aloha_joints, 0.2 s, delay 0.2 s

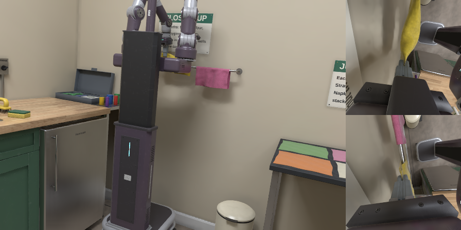R joints -22 6 -4 134 -5 37 -63, 340 -89 1332, 13 0 -99, -99 4 -13, 3. L joints -24 5 1 129 -5 38 -65, 345 75 1330, 12 0 -99, -99 4 -12, 3. Torso joints 985. Base. Camera -1548 -796 1270, 91 37 -18, 39 -92 9
[-0.418, 0.090, 0.017, 2.258, -0.080, 0.662, -1.134, 0.03, -0.381, 0.101, -0.066, 2.334, -0.081, 0.653, -1.093, 0.03, 0.985, 0.000, 0.000, 0.000]

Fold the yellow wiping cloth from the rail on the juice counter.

[-0.480, -0.067, -0.010, 2.339, -0.200, 0.639, -0.985, 0.04, -0.455, -0.055, -0.097, 2.408, -0.217, 0.648, -0.923, 0.04, 0.985, 0.000, 0.000, 0.000]
